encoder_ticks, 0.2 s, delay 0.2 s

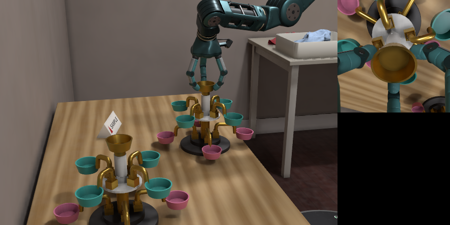R joints -23 46 55 -40 -113 -79, 573 138 211, 1 1 -100, 0 100 1, 50, tips 0 -34 152, 29 17 152, -28 16 151. Torso joints 786. Base. Camera 779 1456 598, -6 -94 -34, -100 7 -2
1788,2570,2673,1596,766,1153,50,0,-34,152,29,17,152,-28,16,151,786,0,0,2048

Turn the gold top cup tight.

1786,2475,2862,1606,930,803,56,0,-36,151,32,19,152,-31,18,151,786,0,0,2048
